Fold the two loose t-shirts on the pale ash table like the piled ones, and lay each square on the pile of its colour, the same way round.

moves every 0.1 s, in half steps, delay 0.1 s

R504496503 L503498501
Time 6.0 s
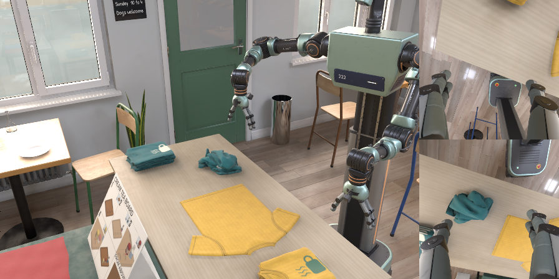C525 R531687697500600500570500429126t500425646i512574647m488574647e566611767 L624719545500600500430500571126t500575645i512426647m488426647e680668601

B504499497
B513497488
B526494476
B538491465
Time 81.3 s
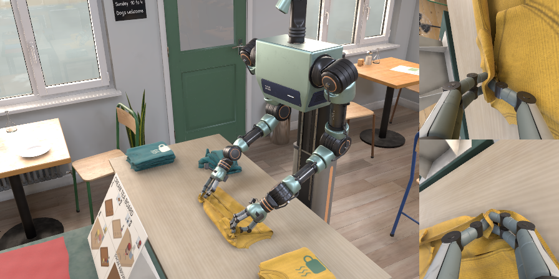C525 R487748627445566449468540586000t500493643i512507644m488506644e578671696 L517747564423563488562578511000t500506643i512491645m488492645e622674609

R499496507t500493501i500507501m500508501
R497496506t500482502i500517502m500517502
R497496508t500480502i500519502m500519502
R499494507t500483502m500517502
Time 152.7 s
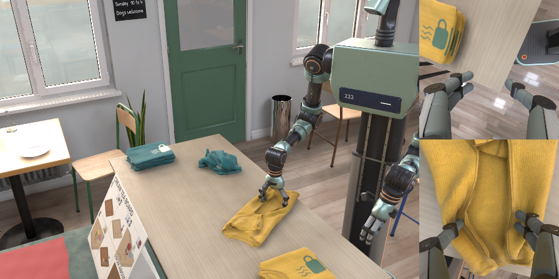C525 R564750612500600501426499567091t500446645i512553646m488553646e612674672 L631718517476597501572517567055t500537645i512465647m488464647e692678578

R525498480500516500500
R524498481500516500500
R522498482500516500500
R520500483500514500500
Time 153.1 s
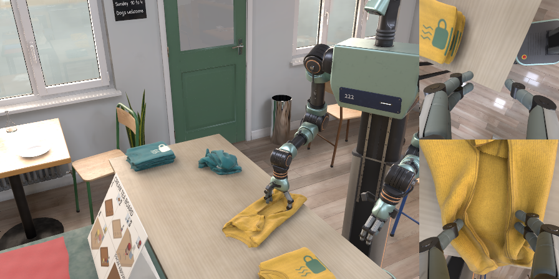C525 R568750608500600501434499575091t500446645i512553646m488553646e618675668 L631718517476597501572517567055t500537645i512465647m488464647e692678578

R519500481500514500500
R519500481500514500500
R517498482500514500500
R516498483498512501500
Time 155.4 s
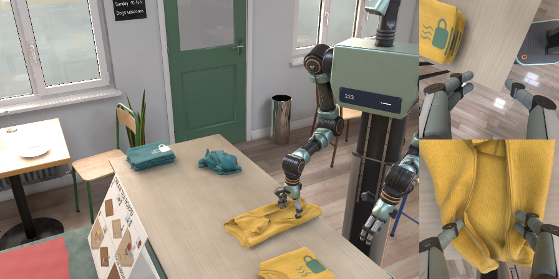C525 R578750596500600501460499592091t500445645i512553646m488553646e629675654 L631718517476597501572517567055t500537645i512465647m488464647e692678578

R506500506
R507500510498502501500
R511500512498504501500
R512498514500504500500
R514498513500504500500
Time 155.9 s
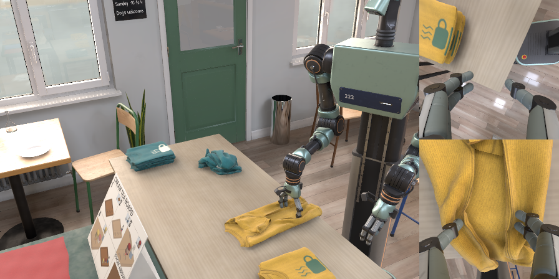C525 R579750598500600500461499592091t500445645i512553646m488553646e631675656 L631718517476597501572517567055t500537645i512465647m488464647e692678578

R514500513500504500500
R511500512500504500500
R508498511500504500500
R505492509
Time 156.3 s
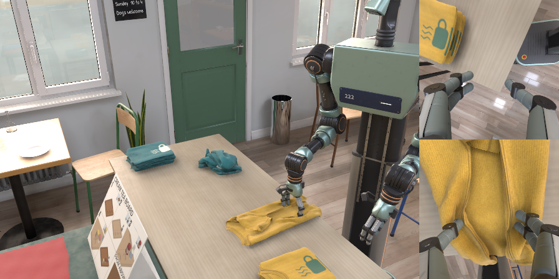C525 R581750600500600501464499593091t500445645i512553646m488553646e633674658 L631718517476597501572517567055t500537645i512465647m488464647e692678578

R501486506
R498482505
R498480505
R498480505
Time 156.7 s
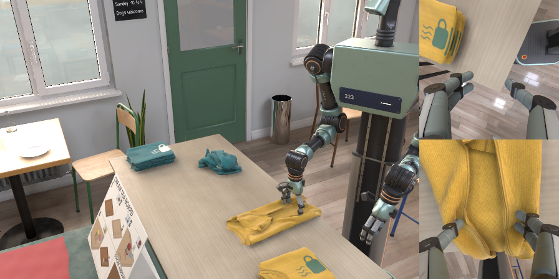C525 R581747601500600501465499594091t500445645i512553646m488553646e634673659 L631718517476597501572517567055t500537645i512465647m488464647e692678578

R498480505500498500500t500505500i500495500m500495500
R496480509499492503500t500506500
R492478515497484504500i500494500m500494500
R488476520497478506500i500494500m500495500
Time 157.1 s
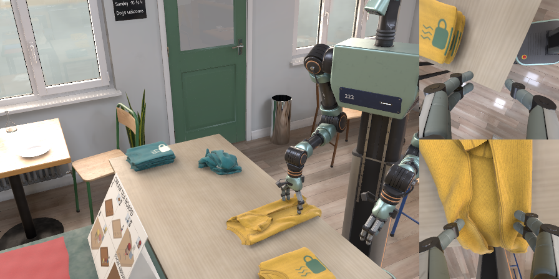C525 R581743603499600500461499592083t500449645i512550646m488549646e634673661 L631718517476597501572517567055t500537645i512465647m488464647e692678578

R485472524495474507500i500494500m500495500
R484468525495470507500t500502500m500496500
R482466525494468510500t500503500m500497500
R483464527494466510500t500504500
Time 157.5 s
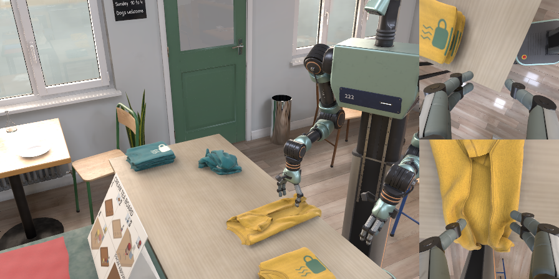C525 R577737607494600496444500583075t500451645i512544646m488544646e633671670 L631718517476597501572517567055t500537645i512465647m488464647e692678578

R483464527494466510500t500504500
R482466525495468507500t500507500i500493500m500493500
R485470524495472507500t500502500i500499500m500499500
R488474520497476506500i500501500
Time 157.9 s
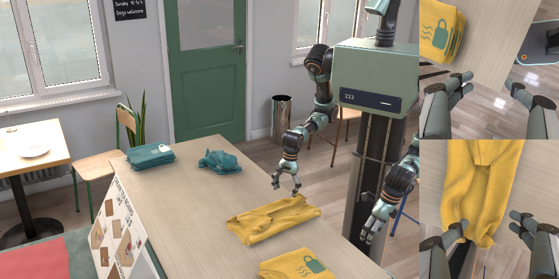C525 R573730612489599490426499567066t500457645i512541646m488541646e627668683 L631718517476597501572517567055t500537645i512465647m488464647e692678578

R491478516497480506500t500498500m500503500
R496486509497488504500
hold
hold
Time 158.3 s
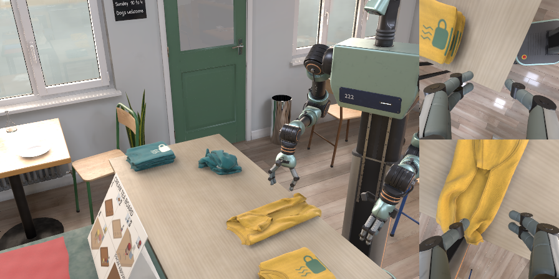C525 R571727615487598486419497558069t500456645i512543646m488543646e623665689 L631718517476597501572517567055t500537645i512465647m488464647e692678578

hold
B497499496
B487496486
B473493471
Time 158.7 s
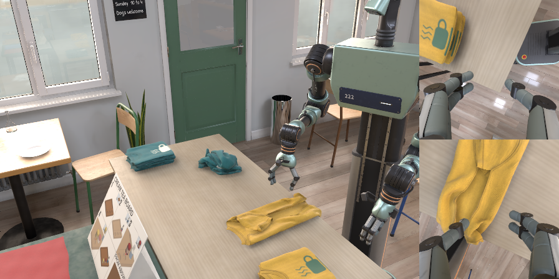C525 R571727616487598487419497559070t500456645i512543646m488543646e624665691 L630719518476597501572517567055t500537645i512465647m488464647e692678579

B459489456
B448487444
R504498512 B441485437
B438485433
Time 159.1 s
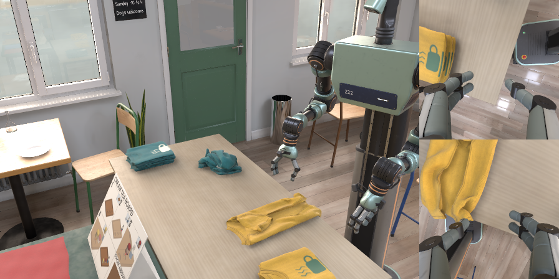C525 R578727640486598488426497567070t500456645i512543646m488543646e638664708 L626719536476597504579517559055t500537645i512465647m488464647e694678590

B441485435
B446487440
B457489452
B468492464
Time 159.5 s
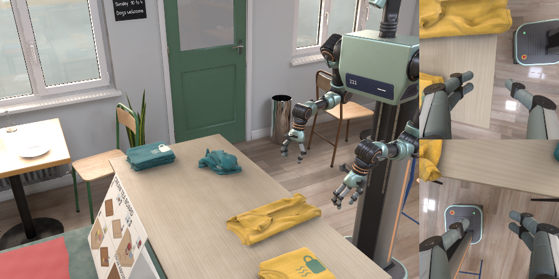C525 R595727679484598490440498580070t500456645i512543646m488543646e666665734 L623718568477597507589517543055t500537645i512465647m488464647e699678607

B483496480
hold
hold
hold
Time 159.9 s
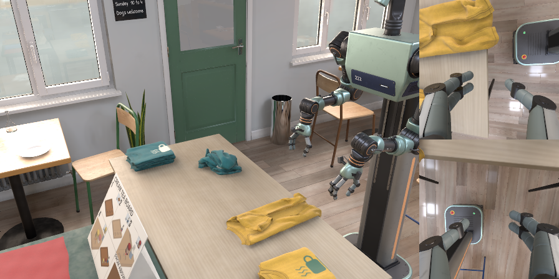C525 R604727692483598492446498584070t500456645i512543646m488543646e678665741 L624718579478597509592517536055t500537645i512465647m488464647e702678613

hold
hold
hold
hold
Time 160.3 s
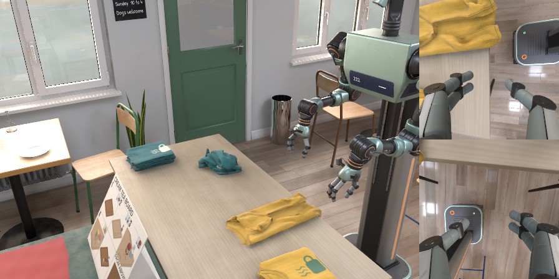C525 R603727691483598492445497584070t500456645i512543646m488543646e678665741 L623718578478597509592517537055t500537645i512465647m488464647e702678613

hold
hold
hold
R502502495498494505500 L505502504500500504500
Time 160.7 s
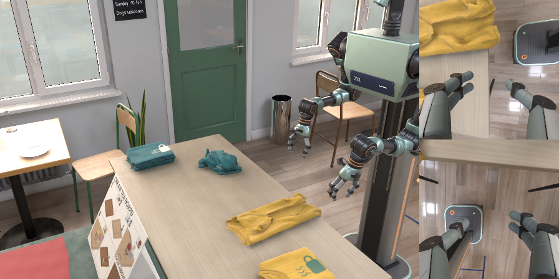C525 R603727691483598492445497584070t500456645i512543646m488543646e678665741 L623718578478597509592517537055t500537645i512465647m488464647e702678613

R505504488498488510500t500501500i500499500m500499500 L506506508500502509500
R508504485499486514500 L510510511499504512500
R506504481499484516500 L509510509499504512500
R503506480498482517500t500505500i500497500m500497500 L510512511500502513500
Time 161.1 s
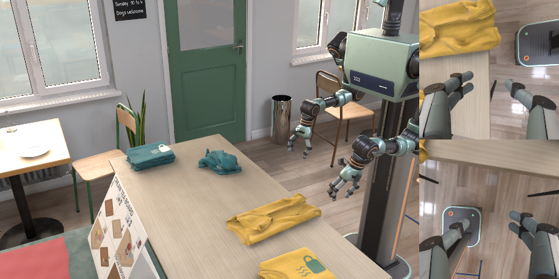C525 R603728689477597490439494579069t500457645i512542646m488542646e685664736 L624720580473596510591523535055t500537645i512465647m488464647e708678614

R503508480499480519500t500501500i500499500m500499500 L508514511499502514500
R502508478499478519500t500504500i500496500m500497500 L509514513499504514500
R506508477497478520500t500501500i500499500m500499500 L510514515499504516500
R505508475498476522500t500500501 L510516515500504518500
